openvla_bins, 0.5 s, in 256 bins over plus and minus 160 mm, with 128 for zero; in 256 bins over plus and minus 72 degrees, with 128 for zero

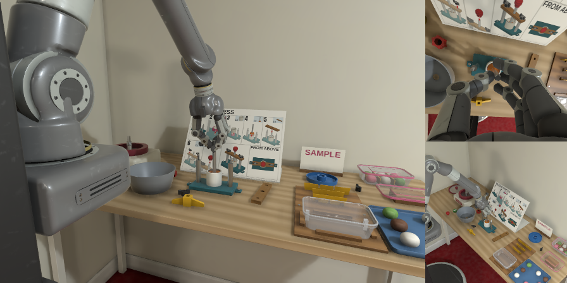R 1 2 859, 16 87 46, 97 -6 -22, 8, tips 0 -15 176, 30 2 176, 0 17 179, -30 6 177. Base. Camera 355, 1 -98 -21

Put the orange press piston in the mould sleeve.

128 138 130 128 128 128 0 128 128 128 128 128 128 128 128 128 128 128 128 128 128 128
